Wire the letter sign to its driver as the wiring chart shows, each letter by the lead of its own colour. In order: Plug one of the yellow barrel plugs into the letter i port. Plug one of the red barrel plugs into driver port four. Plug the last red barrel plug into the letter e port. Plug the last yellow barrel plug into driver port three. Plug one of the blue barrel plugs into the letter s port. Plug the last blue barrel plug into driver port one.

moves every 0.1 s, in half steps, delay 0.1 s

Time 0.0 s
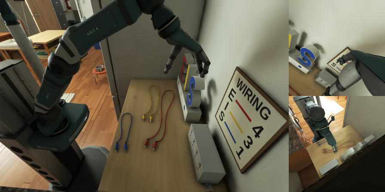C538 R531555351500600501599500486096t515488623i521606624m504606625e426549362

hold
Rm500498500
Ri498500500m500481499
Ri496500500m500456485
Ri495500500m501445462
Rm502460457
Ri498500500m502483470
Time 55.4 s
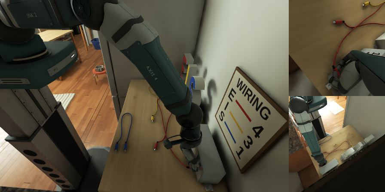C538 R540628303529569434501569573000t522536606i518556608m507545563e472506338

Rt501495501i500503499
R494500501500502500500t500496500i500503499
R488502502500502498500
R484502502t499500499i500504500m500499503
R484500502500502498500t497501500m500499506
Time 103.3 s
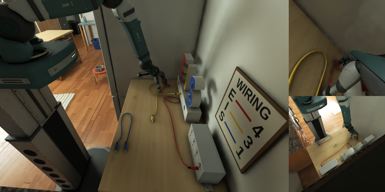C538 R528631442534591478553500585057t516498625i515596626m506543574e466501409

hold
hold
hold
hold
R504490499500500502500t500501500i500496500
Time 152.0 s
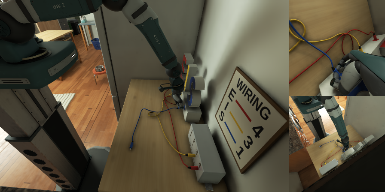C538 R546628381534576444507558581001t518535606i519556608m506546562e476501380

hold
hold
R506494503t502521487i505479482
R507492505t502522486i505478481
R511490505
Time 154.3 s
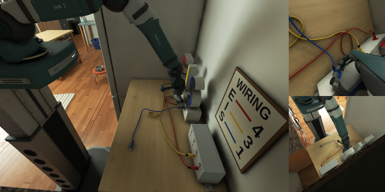C538 R548627381535575444507558581000t519536606i519556608m506546562e476501380

Rt500497500i500503500
Rt501495500i500505500
Rt500491501i499510499m500499505
Rt499493501i499507499m500499506
Rt498498500m500500506
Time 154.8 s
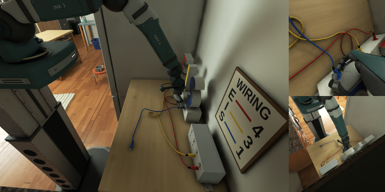C538 R547627381535575444506558581009t519530607i518562608m506545564e476501380

Rm500500506
Rm500499505
R496496502i500499500m500499504
R481482512500498498500
R465466523502498498500
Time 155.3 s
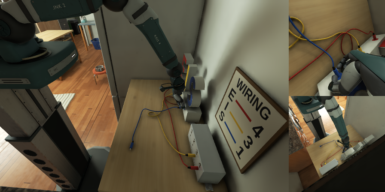C538 R547627381535575444507558582012t517527607i517566608m506544573e476501380

R447460513505510493500m500500501
R437464494511522489500
R432480473512528486500
R434494454513530488500
R436500446511532489500
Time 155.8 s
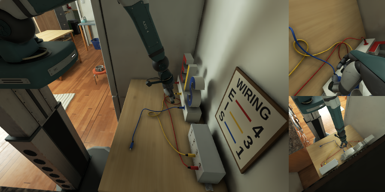C538 R533619381534576445521551583012t517528607i518566608m506543574e471485380

R438502443511532489500
R438504440511532489500
R440506439511530491500
R442508439511530491500
R442508439511532489500
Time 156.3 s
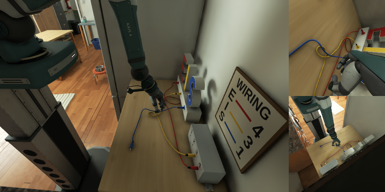C538 R515620366526579444551538577012t517528607i518566608m506543574e469480371

R442506441511532489500
R444506443509530489500
R444508443509530489500
R446508442509532489500
R446510442509532489500
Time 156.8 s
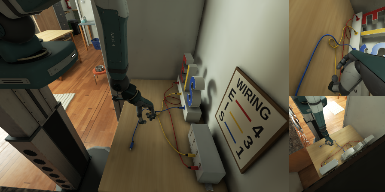C538 R501621353519582445573526563012t517528607i518566608m506543574e470481360

R446512444509532489500
R449512446509532489500
R449514448506532487500
R449518448506530487500
R449522450506530487500
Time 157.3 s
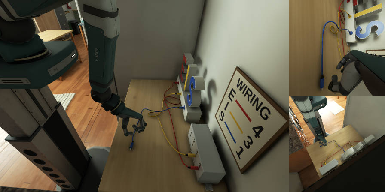C538 R485625337511585448592510537012t517528607i518566608m506543574e470489346

R454522454507530489500
R460520459505526489500
R477512475501514494500
R493504491500504498500
hold
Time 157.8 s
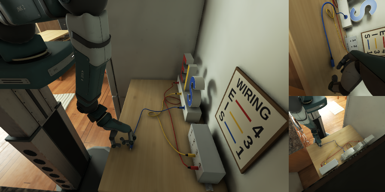C538 R474630327507587451599500514012t517528607i518566608m506543574e468499333

hold
R515504510500494500500
R531508522500490500500
R532514526500488500500
R525520521500492500500
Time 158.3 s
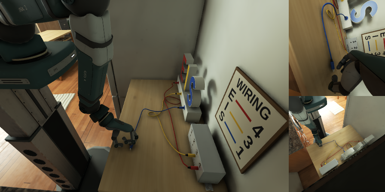C538 R477631329509587451598500518012t517528607i518566608m506543574e470500335

R513522510
R504518503500498500500
R500512502
hold
hold
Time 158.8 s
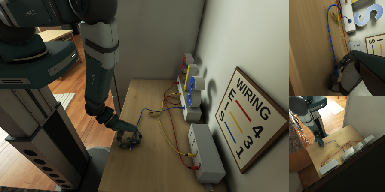C538 R481636331511586451598500522012t517528607i518566608m506543574e472504338

hold
Rt500505500i500495500
hold
Ri500495500
Ri501495500
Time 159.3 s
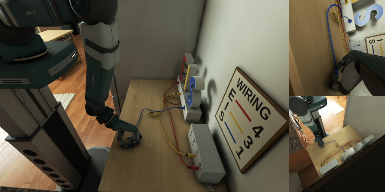C538 R481636331511586451598500522007t517531607i518562608m506543574e472504338

Rt500502500i500495500
Rt500502500i500500499
Rt500501498i500498498m500500499
Rt501503497i501495497m500500497
Rt501506496i501492497
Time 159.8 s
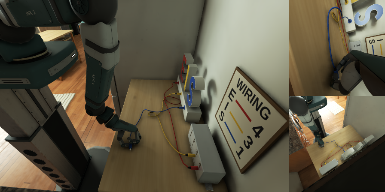C538 R481636331511586451598500522003t517533607i518559608m506543574e472504338

Rm500500497
Rt501508496i501493497m500500497
Rm500500497
Rt501509496i501492497m500500497
Rm500500497
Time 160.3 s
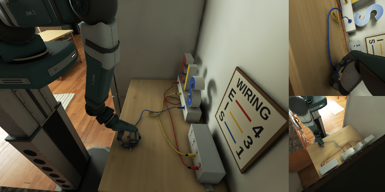C538 R481636331511586451598500522001t518534606i519557607m506544569e472504338

hold
R500496500t501512493i502489494m500500497
R500482500t503519488i504483489m500501498
R506468501498496502500t503522486i505481487m500501498
R521464503495488511500t503523485i505480486m500501498
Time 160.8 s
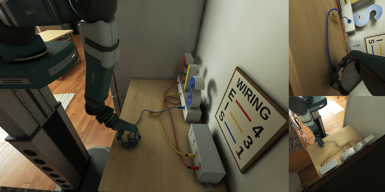C538 R481634331511586451598500522001t518534607i519556608m507544565e472502338

R535466506490478515500t502524484
R543474506488474518500
R545482506488472520500
R545488508488472520500
R547492508488470520500
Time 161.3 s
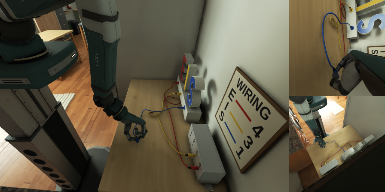C538 R490626332509583445591516540001t518534608i519556608m507545563e469488344

R547494508488470520500
R547494508488470520500
R545496508488470518500
R545498508490470517500
R547498508490470517500
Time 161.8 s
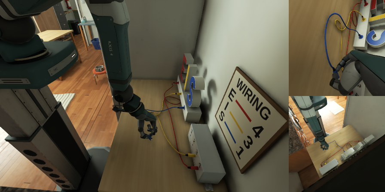C538 R501625334511579439574535558001t518534608i519556608m507545563e469483349

R547500508490470517500
R547500508490470517500
R547500508492470517500
R547502508492470517500
R547502506492470517500
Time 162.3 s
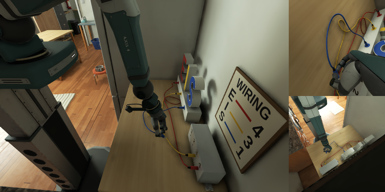C538 R516624336517574435544553572001t518534608i519556608m507545563e470485353

R547504506492468517500
R547508508494468517500
R551510507494468517500
R553510503496472515500
R548508500497484508500
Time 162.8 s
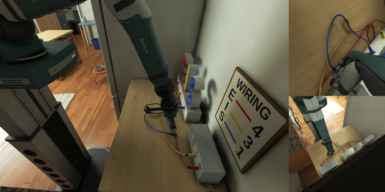C538 R528626337523573436515562577001t518534608i519556608m507545563e474492356

R538504499500494502500
R522500499500498500500
Rt502524482i504481487
hold
hold
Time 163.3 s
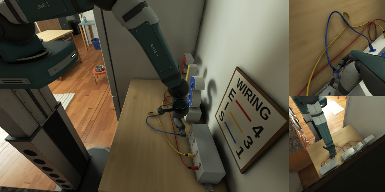C538 R538627337526574438503564577001t518534608i519556608m507545563e475498356

R504500503
R509500507
R509500505
R508500503
R510500501
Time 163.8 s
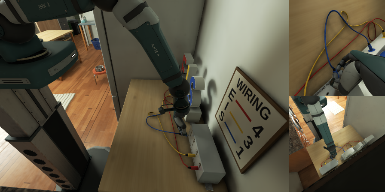C538 R539627338526574438503564577001t518534608i519556608m507545563e476499357

R510500501
R508500499
R508498499
R506500497
R503502496
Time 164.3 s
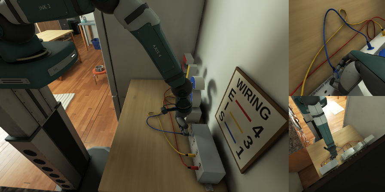C538 R541627338526574438503564577001t519534607i519556608m507545563e476500357

R503500496
R505500495
R507500495
R512498496
hold
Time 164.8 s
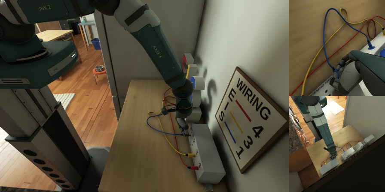C538 R542628338526574438503564577001t519535607i519556608m507545563e476501356

hold
R510496497t501524481i504479485
R509494495500498498500t501525480i504478484
R514494496
R518492496
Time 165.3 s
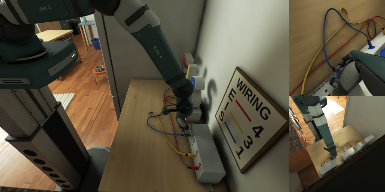C538 R542627337526574438502564577001t519535607i519556608m507545563e476501356

R522492495499500496500
R522494497
R518494500i505477482
R516494500
hold
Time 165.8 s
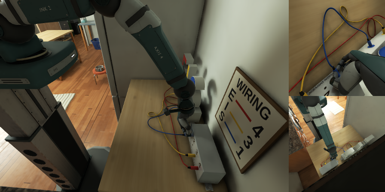C538 R544627337527574438502564577000t520536606i519556609m507545563e476502356

hold
R520492499t502523483i506476481
hold
hold
R518494498500500498500
R512494498
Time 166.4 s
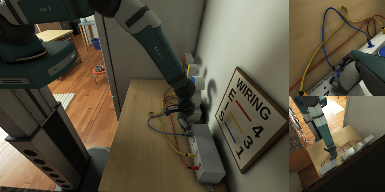C538 R544627337527574438502564577000t521536606i519556609m507545563e476502356

R506496499
R500498500
R494500501
hold
hold
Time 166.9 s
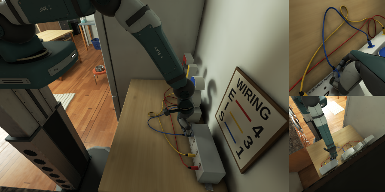C538 R544627337528573438502564577000t520536606i518556609m507545563e476501356

Rt501519488i504481486
Rt500507496i501493496
Rt500499500i500501500
Rt501497500i500503500
Rt501495500i500505500
Rt498485501i498517499m500499505
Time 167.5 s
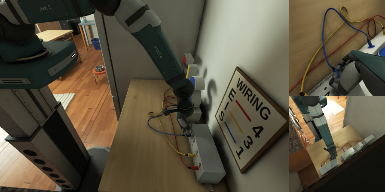C538 R543627337528573438503564577003t520533606i518559609m507545563e476501356

Rt497487501i498514499m500499506
Rt498493501i499508499m500500506
Rt499500499m500500506
Rt499501499m500500505
hold
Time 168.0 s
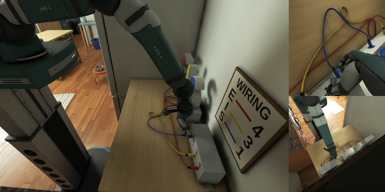C538 R543627337528573438503564577021t517522607i517572608m507544571e476501356

Rm500500502
R496498502
R484482514500496500500
R471464526498490500500
R461454527496480501500
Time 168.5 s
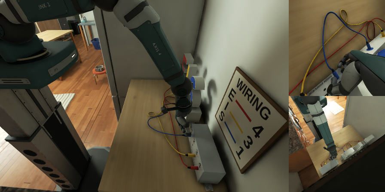C538 R541625339529573438501564577021t517522606i517572608m507544574e476499357

R455452524494470501500
R454454520492468501500
R456454516492468503500
R458454516492466503500
R458456516492466501500
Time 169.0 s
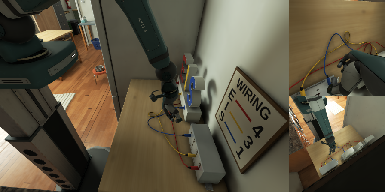C538 R529611345545570444479569570021t517522606i517572608m507544574e470481360

R459458513492468501500
R463460511494472503500
R477476507496482502500
hold
R502500498500500500500
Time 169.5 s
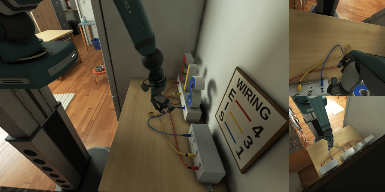C538 R521602349557567453464572559021t517522606i517572608m507544574e462468362

hold
hold
R498500500
hold
hold
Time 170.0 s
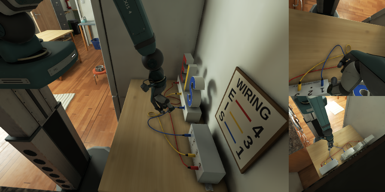C538 R521602349557567453464572559021t517522606i517572608m507544574e462468362

hold
R500500500
hold
hold
hold
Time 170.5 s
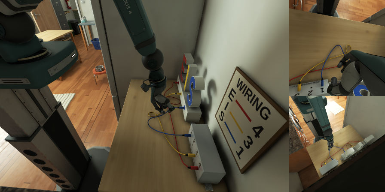C538 R521602349557567453464572559021t517522606i517572608m507544574e462468362

done
